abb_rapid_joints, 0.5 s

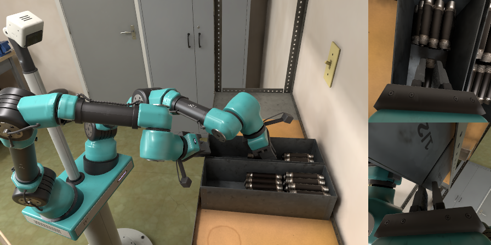R joints -21 24 88 33 35 -117, 660 -29 99, 43 73 -53, -75 -4 -66, 14. L joints -25 59 37 -37 70 -139, 854 44 67, 47 11 -87, 22 -98 0, 20. Camera 890 -644 649, -35 75 -56, 92 38 -7
T_ROB_R: MoveAbsJ [-20.5,24.3,87.8,33.3,34.8,-117.3], vmax, fine, tool0;
T_ROB_R: g_MoveTo 14.0;
T_ROB_L: MoveAbsJ [-25.4,58.6,37.3,-36.8,70.4,-138.5], vmax, fine, tool0;
T_ROB_L: g_MoveTo 20.0;

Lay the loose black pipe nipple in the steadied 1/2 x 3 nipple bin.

T_ROB_R: MoveAbsJ [-20.5,24.3,88.0,33.6,34.4,-117.5], vmax, fine, tool0;
T_ROB_R: g_MoveTo 9.9;
T_ROB_L: MoveAbsJ [-23.9,59.0,42.4,-37.7,65.0,-136.7], vmax, fine, tool0;
T_ROB_L: g_MoveTo 0.0;
